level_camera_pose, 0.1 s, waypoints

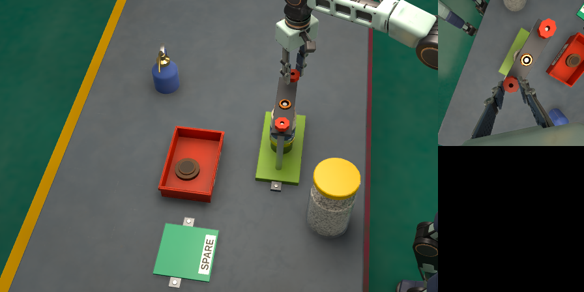R 160 1149 1095, 0 100 -1, -83 0 -56, 34. Camera 1416, -3 80 59, 100 4 0
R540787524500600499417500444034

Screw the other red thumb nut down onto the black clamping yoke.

R538790527500600499417500444025
